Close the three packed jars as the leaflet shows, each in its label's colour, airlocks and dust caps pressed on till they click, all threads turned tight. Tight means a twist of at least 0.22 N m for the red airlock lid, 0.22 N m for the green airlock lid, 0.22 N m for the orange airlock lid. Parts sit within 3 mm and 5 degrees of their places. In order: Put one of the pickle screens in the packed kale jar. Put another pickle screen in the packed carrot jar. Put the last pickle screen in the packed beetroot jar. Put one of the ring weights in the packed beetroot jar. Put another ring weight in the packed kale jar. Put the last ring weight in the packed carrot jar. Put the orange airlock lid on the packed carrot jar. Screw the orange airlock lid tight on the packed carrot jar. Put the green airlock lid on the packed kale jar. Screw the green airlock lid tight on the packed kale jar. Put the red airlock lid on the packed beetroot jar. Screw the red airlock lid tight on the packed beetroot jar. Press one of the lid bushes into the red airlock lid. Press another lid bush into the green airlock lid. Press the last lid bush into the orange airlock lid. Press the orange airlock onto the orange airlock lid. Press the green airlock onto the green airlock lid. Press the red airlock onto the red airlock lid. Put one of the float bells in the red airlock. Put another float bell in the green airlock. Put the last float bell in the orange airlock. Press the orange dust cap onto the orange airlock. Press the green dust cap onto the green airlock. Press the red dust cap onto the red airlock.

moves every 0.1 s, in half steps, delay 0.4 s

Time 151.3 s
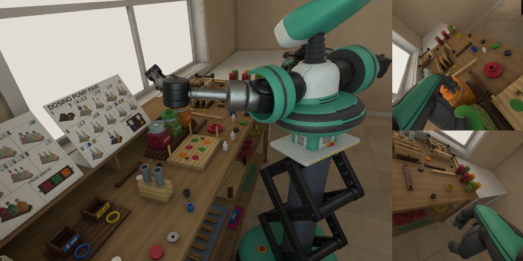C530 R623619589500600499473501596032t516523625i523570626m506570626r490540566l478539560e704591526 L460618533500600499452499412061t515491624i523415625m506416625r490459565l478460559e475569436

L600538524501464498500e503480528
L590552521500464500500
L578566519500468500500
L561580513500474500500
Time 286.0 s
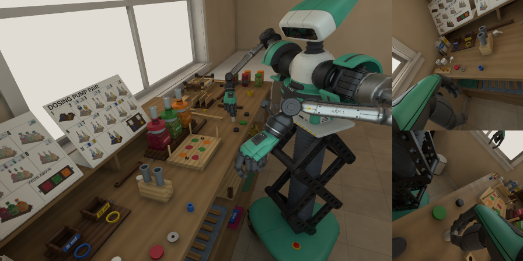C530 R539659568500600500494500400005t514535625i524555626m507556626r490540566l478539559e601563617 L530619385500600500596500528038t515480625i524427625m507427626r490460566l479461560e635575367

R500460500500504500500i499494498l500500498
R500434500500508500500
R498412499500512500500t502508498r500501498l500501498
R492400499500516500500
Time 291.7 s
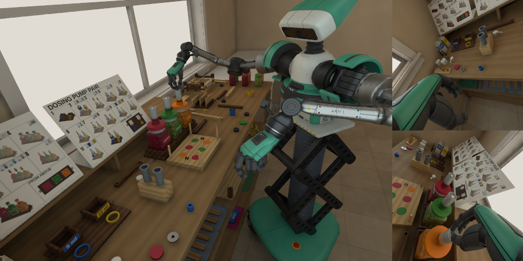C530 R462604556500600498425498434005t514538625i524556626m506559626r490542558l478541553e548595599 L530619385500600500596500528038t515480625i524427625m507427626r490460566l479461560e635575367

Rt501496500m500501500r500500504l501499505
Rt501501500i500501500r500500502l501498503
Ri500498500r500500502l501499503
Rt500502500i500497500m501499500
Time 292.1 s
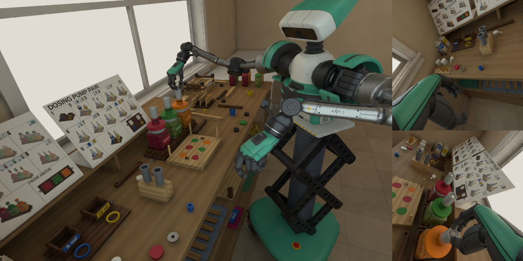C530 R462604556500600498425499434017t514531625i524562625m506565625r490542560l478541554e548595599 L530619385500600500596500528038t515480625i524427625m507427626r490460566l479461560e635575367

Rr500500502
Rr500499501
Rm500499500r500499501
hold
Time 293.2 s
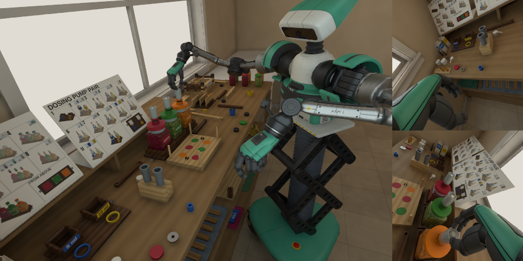C530 R462604556500600498423499437019t515530625i524563625m507565625r490540566l479539559e549595599 L530619385500600500596500528038t515480625i524427625m507427626r490460566l479461560e635575367

R511502531500566500500
R511504531500564500500
R511506531503564499500
R510506533503564499500
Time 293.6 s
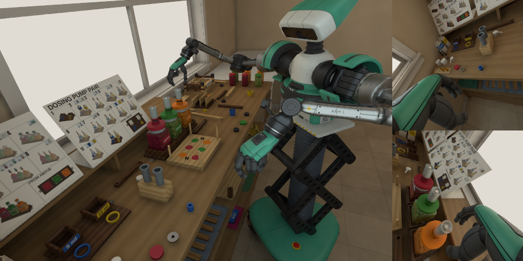C530 R464600563499600499405499470059t515511625i524583625m507586625r490540566l479539559e554591604 L530619385500600500596500528038t515480625i524427625m507427626r490460566l479461560e635575367

R512506535500564500500
R514508540500562500500
R522514562501546498500
R528520583501526498500
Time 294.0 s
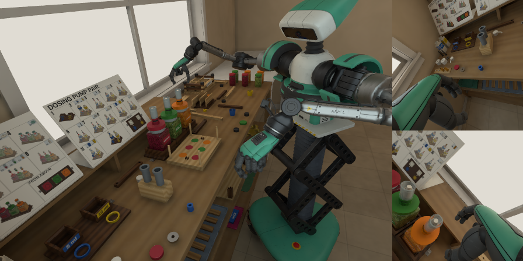C530 R466601569499600499401499516066t515506625i524587626m506588625r490540566l479539559e557589606 L530619385500600500596500528038t515480625i524427625m507427626r490460566l479461560e635575367

R534522597503510499500
R535520600e602364541
R535518600
R536518604
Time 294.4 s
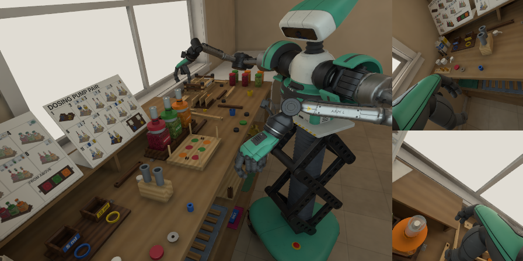C530 R469603579499600500416500555066t515506625i524587626m506588625r490540566l479539559e557589607 L530619385500600500596500528038t515480625i524427625m507427626r490460566l479461560e635575367

R536520604
R535522606
R535524606
R535522606
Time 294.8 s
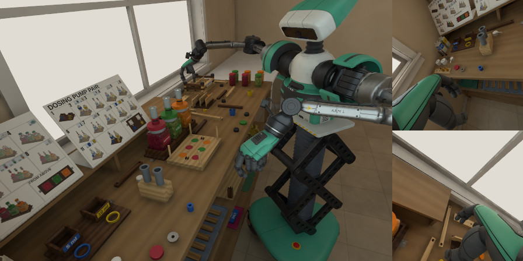C530 R476608599500600501419500559066t515506625i524587626m506588625r490540566l479539559e576565615 L530618385500600500596500528038t515480625i524427625m507427626r490460566l479461560e635575367

R536522604
R536522602
R536524602
R536524604
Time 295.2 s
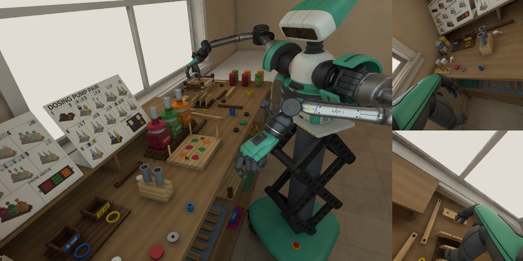C530 R483613621500600500419500559066t515506625i524587626m506588625r490540566l479539559e589555615 L530619385500600500596500528038t515480625i524427625m507427626r490460566l479461560e635575367

R534524603
R534524602
R536524602500500500500
R534526602
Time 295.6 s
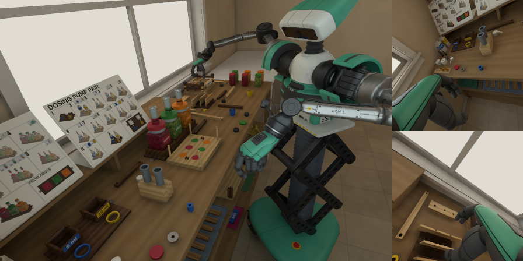C530 R490618643500600500419500559066t515506625i524587626m506588625r490540566l479539559e594554615 L530619385500600500596500528038t515480625i524427625m507427626r490460566l479461560e635575367

R533542593
R528560583
R519582559
R512596535
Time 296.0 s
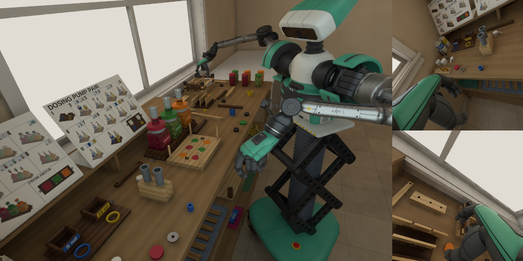C530 R497623664500600500419500558066t515506625i524587626m506588625r490540566l479539559e594559616 L530619385500600500596500528038t515480625i524427625m507427626r490460566l479461560e635575367

R506598514
R501588504
R500572500
R500554500
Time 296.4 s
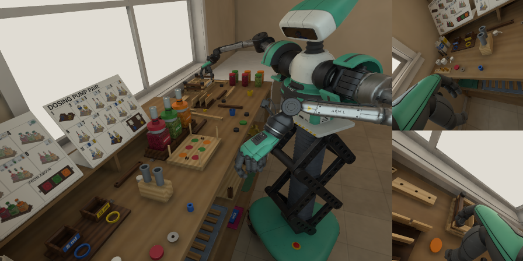C530 R503635681500600500419500558066t515506625i524587626m506588625r490540566l479539559e589568618 L530619385500600500596500528038t515480625i524427625m507427626r490460566l479461560e635575367

R501532503
Rm498502500
hold
Rm498502500
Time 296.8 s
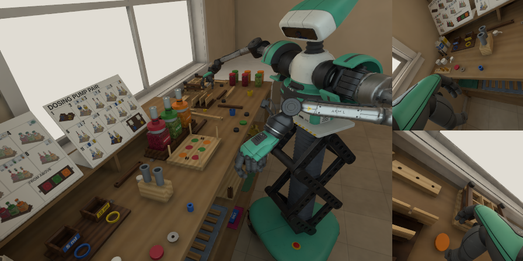C530 R503653683499600500419499558066t515506625i524587626m507586625r490540566l479539559e583575618 L530619385500600500596500528038t515480625i524427625m507427626r490460566l479461560e635575367

R503502503t500501500i500499500m498498500
R508514502496504499500t500504500i500496500m499495500
R512528502494506498500
R512540502t500504500i500496500m499495500
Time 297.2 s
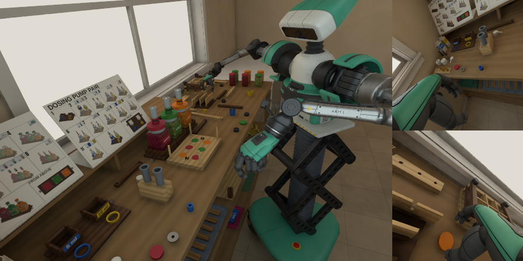C530 R503657683499600501418499558066t515506625i524587626m508587626r490540566l479539559e582576617 L530619385500600500596500528038t515480625i524427625m507427626r490460566l479461560e635575367

R509544499t500503500i500496500m499495500
R505538497t500503500i500496500m500495500
R501526498t500503500i500495500m500494500
R500512500t500504500i500495500m500494500
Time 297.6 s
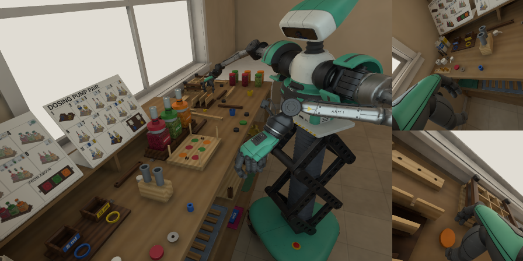C530 R505661683500600500420500560059t515509625i524584626m507582626r490540566l479539559e581577617 L530619385500600500596500528038t515480625i524427625m507427626r490460566l479461560e635575367

R501504498t500504500i500495500m500494500
Rt500504500i500494500m500495500
Rt500504500i500494500m500495500
Rt500505500i500494500m500494500
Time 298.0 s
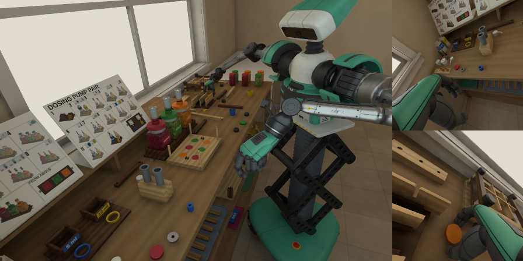C530 R506668683500600499420500560049t515513625i524579626m506576625r490540566l479539559e578580617 L530619385500600500596500528038t515480625i524427625m507427626r490460566l479461560e635575367

Rt500500499i500493500m500499500
Ri500496500
Rt500511498i499495498m500495498r500500499
R501502498t501523496i499491497m500490496r500500497l500500497
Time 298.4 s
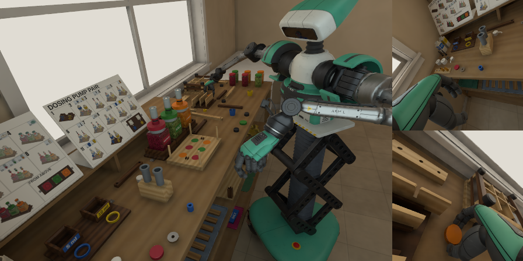C530 R506668683500600499420500560040t515516625i524573626m506571626r490540566l479539559e578580617 L530619385500600500596500528038t515480625i524427625m507427626r490460566l479461560e635575367

R500486500t502529493i498487496m499487495l501500497
R500462500r500500497
R500434500501496498500i498486497r500500497l501501498
R501412498500494500500t502526494m500488496l500500498
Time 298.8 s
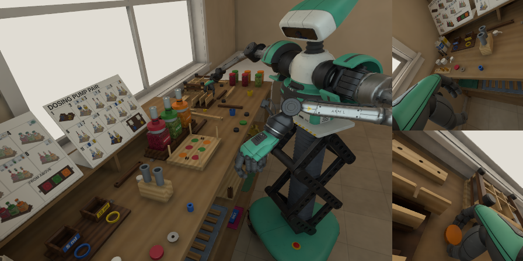C530 R506668683500600499420500560038t515517624i524571625m506569625r490541566l479539559e578580617 L530619385500600500596500528038t515480625i524427625m507427626r490460566l479461560e635575367

R500400494500494500500r500500497l500500498
R496396486500494500500r500500497l500500498
R490398472500492500500
R484404457500490500500r499501497l500501498
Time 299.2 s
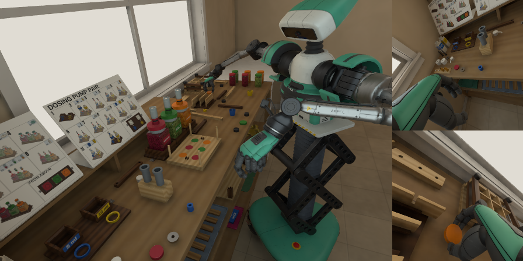C530 R506659683501600499419501559035t515519624i524571625m505568625r490540562l479540556e582577617 L530619385500600500596500528038t515480625i524427625m507427626r490460566l479461560e635575367

R479416441498490499500
R476430425498488499500
R471448413498488499500r500501499l500501499
R467462405500488500500
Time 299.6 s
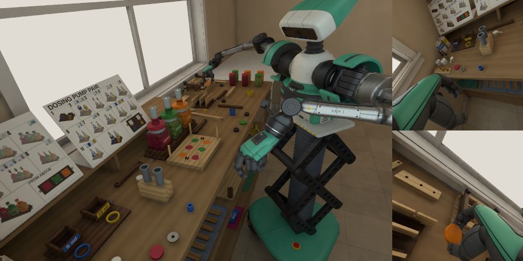C530 R504637678500600500416500554035t515519624i524571626m506568625r491540559l479540553e590568618 L530619385500600500596500528038t515480625i524427625m507427626r490460566l479461560e635575367

R467474401500488500500
R467480399498488499500r500501499
R467482399498490499500
R467482399497490501500
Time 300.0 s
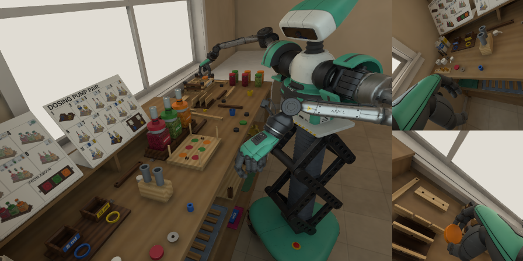C530 R499624662501600500412501547035t515519624i524571626m506568625r490542557l478541552e596560617 L530619385500600500596500528038t515480625i524427625m507427626r490460566l479461560e635575367

R467482399499490502500
R468484397500490500500
R466484397498490499500
R466482398498490499500
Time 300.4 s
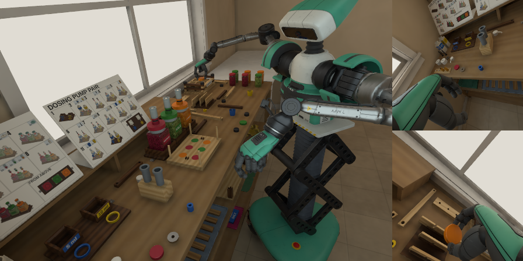C530 R493620641501600500409501540035t515519624i524571626m506568625r490542556l478542551e597556615 L530619385500600500596500528038t515480625i524427625m507427626r490460566l479461560e635575367

R467482399500492500500
R469484402500494500500
R471484409
R473486420
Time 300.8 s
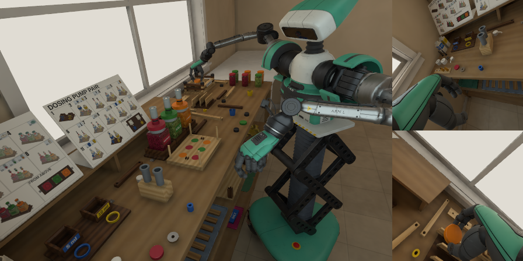C530 R486616620501600500406501534035t515519624i524571626m506568625r490542556l478542551e594554615 L530619385500600500596500528038t515480625i524427625m507427626r490460566l479461560e635575367

R479488436
R484492451
R492496472
hold
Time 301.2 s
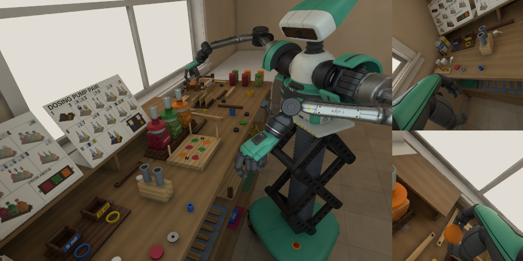C530 R480612600501600500405501531035t515519624i524571626m506568625r490542556l478542551e587557615 L530619385500600500596500528038t515480625i524427625m507427626r490460566l479461560e635575367

hold
hold
B501501497
B502505487
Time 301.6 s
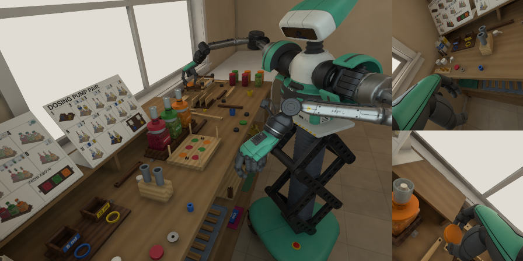C530 R477611592501600500405501531035t515519624i524571626m506568625r490542556l478542551e580562615 L530619385500600500596500528038t515480625i524427625m507427626r490460566l479461560e635575367

B505510472
B508515457
B511520445
B513524436
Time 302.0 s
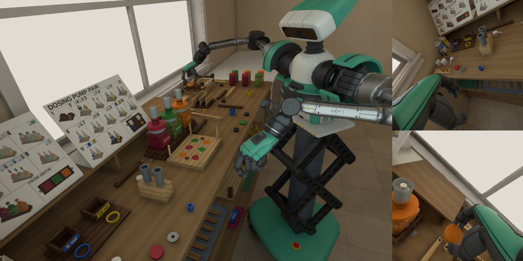C530 R478611592501600500405501531035t515519624i524571626m506568625r490542556l478542551e581562615 L529619385500600500596500528038t515480625i524427625m507427626r490460566l479461560e635575367

R499498497 B514526429
B515526424
B516527423
B515526427
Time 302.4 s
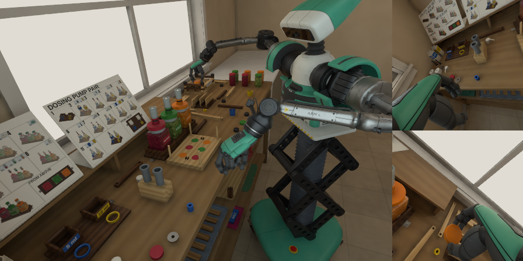C530 R490611603501600500410501543035t515519624i524571626m506568625r490542556l478542551e593562613 L514619391500600500599500515038t515480625i524427625m507427626r490460566l479461560e619575359

B513524433
B511520442
B509517453
B506512467
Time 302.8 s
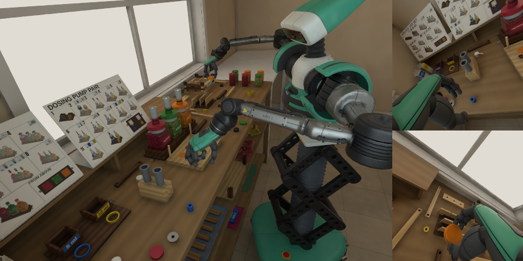C530 R513611616500600499421501562035t515519624i524571626m506568625r490542556l478542551e616562603 L490619403500600500600500493038t515480625i524427625m507427626r490460566l479461560e587575350

B504507483
hold
hold
hold
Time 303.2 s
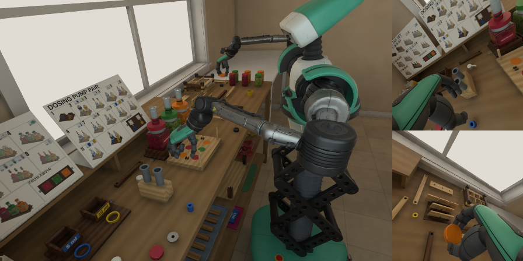C530 R531611621500600499432501573035t515519624i524571626m506568625r490542556l478542551e632562592 L475619415500600500597500478038t515480625i524427625m507427626r490460566l479461560e560575348

hold
hold
hold
hold
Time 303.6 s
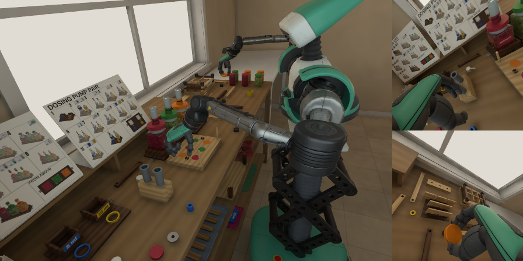C530 R533611622501600499433501575035t515519624i524571626m506568625r490542556l478542551e634562590 L474619417500600500597500476038t515480625i524427625m507427626r490460566l479461560e555575348

hold
R499498497
R484496484500498500500
R466494470500496500500
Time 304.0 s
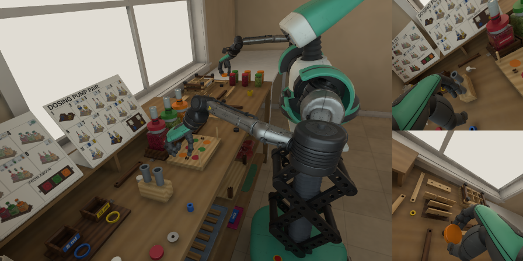C530 R533611622501600499433501575035t515519624i524571626m506568625r490542556l478542551e634562590 L474619417500600500597500476038t515480625i524427625m507427626r490460566l479461560e555575348

R444492452500492500500
R431488440500488500500i498485496
R425488434500486500500
R423488433500484500500e398604505
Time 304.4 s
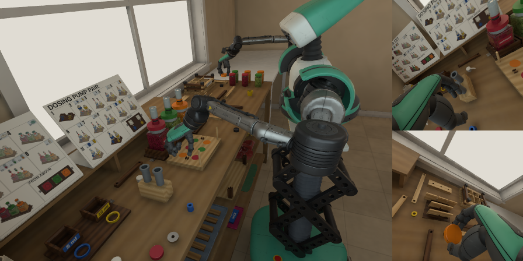C530 R531611620501600499433501574035t515519624i524571626m506568625r490542556l478542551e633563591 L474619417500600500597500476038t515480625i524427625m507427626r490460566l479461560e555575348

R422488431500482500500
R422484429500480500500
R422486429500480500500
R422486431502480501500
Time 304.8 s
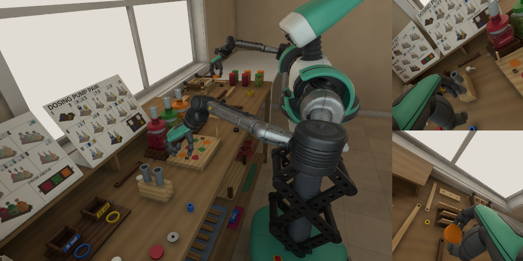C530 R517608608500600499427501568035t515519624i524571625m506568625r490542556l478542551e620581595 L474619417500600500597500476038t515480625i524427625m507427626r490460566l479461560e555575348

R422486431502480501500
R421486432499480502500
R422486431499480502500m501489497
R423486431499482502500
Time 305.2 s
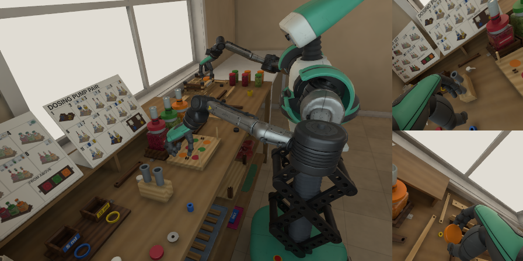C530 R500605593501600500418501557035t515519624i524571625m506568625r490542556l478542551e598594592 L474619417500600500597500476038t515480625i524427625m507427626r490460566l479461560e555575348

R423486431499486502500
R425486434499488502500
R430488437502492501500
R438488444502494501500
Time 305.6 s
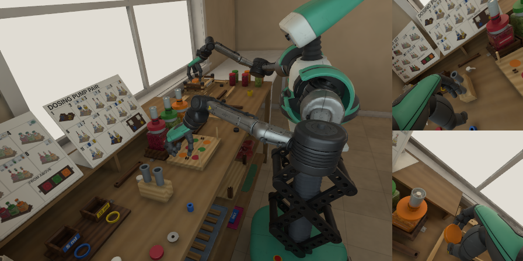C530 R484602578501600500410501544036t515519624i524571625m506568625r490542556l478542551e580596585 L474619417500600500597500476038t515480625i524427625m507427626r490460566l479461560e555575348

R451490457
R464492469
R480496483
hold
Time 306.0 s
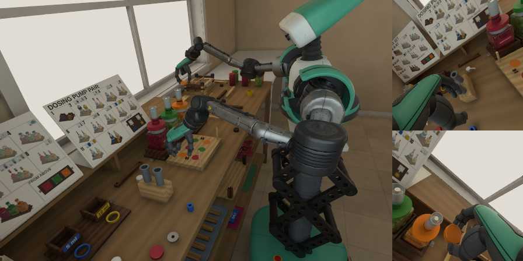C530 R469599565501600500407501537036t515519624i524571625m507569626r490542556l478542551e564594575 L474619417500600500597500476038t515480625i524427625m507427626r490460566l479461560e555575348

hold
R502500501499500502500
hold
hold
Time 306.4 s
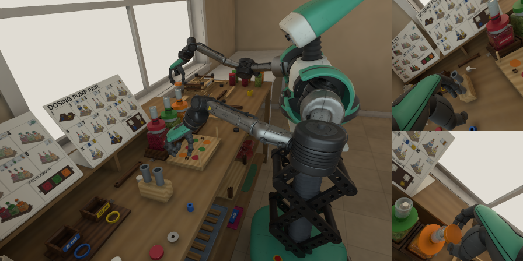C530 R462598559501600500407501536036t515519624i524571625m507569626r490542556l478542551e557591569 L474619417500600500597500476038t515480625i524427625m507427626r490460566l479461560e555575348

R494514494502500501500
R489526488504500501500
R492530487
R496522492t503526494m499488496e503506503
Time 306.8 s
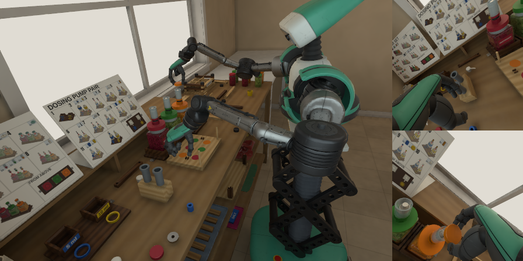C530 R462598559500600500407500536036t515519624i524571625m507569626r490542556l478542551e558591569 L474619417500600500597500476038t515480625i524427625m507427626r490460566l479461560e555575348

R499516497
R500512500
R500510500
R500510500
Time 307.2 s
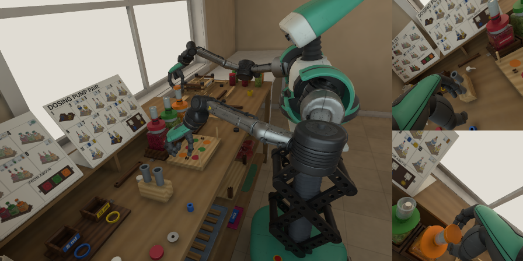C530 R460603557499600502407499536036t515519624i524571625m507569626r490542556l478542551e557593568 L474619417500600500597500476038t515480625i524427625m507427626r490460566l479461560e555575348

R500508500
hold
hold
R500504500
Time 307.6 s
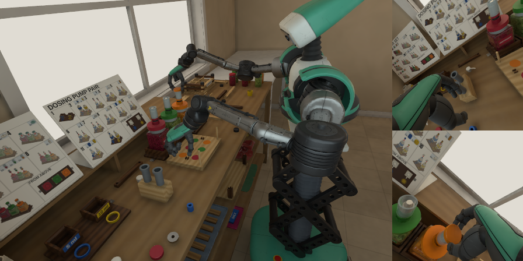C530 R460606557499600502407499536036t516519624i524571625m506568626r490542556l478542551e558594569 L474619417500600500597500476038t515480625i524427625m507427626r490460566l479461560e555575348

R500508500
R500510500
R500514500
R500516500
R500518500
R500520500
